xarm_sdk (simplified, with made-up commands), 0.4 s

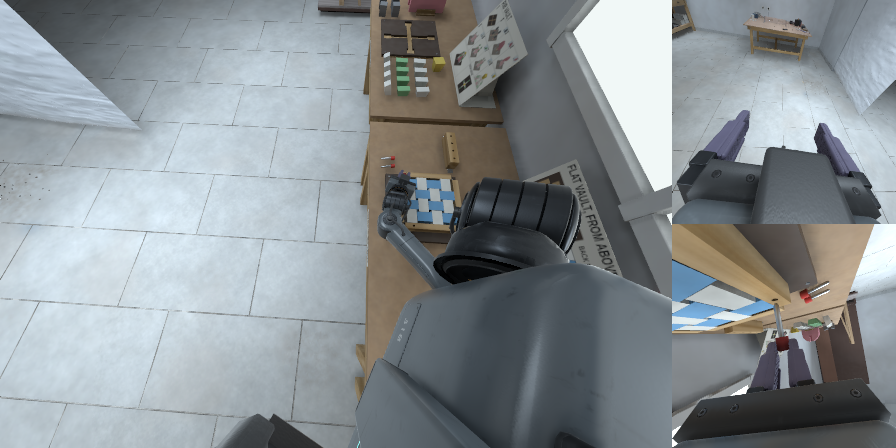R 182 -615 123, 7 -90 -43, 100 7 0, 16. L 566 425 578, 88 31 -35, 32 -95 -2, 94. Base. Head -62 69. Camera 186 -49 875, 17 -32 -93, -88 -47 0
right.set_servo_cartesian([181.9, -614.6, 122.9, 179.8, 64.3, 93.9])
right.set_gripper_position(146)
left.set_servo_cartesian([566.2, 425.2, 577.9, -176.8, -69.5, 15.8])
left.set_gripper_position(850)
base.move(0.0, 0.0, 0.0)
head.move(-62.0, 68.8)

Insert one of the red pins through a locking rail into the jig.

right.set_servo_cartesian([181.5, -613.3, 117.8, 178.0, 63.9, 91.9])
right.set_gripper_position(4)
left.set_servo_cartesian([566.2, 425.1, 577.9, -176.8, -69.5, 15.8])
base.move(0.0, 0.1, 0.0)
